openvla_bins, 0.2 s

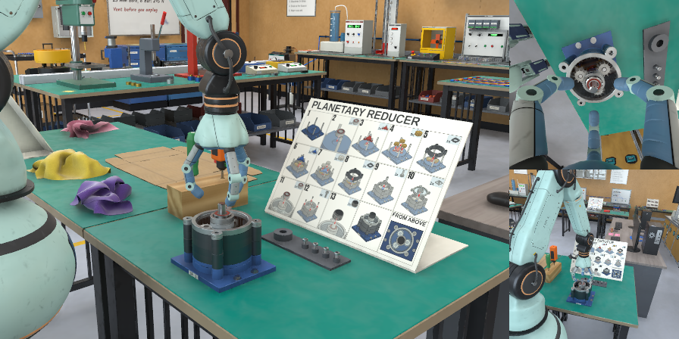R -59 43 970, -1 96 27, 99 4 -11, 66, tips 0 -41 143, 35 21 143, -36 20 143. Base. Camera 452, 0 -96 -27

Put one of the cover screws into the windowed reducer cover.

128 128 128 128 128 128 254 128 111 126 142 136 127 114 136 127 128 128 128
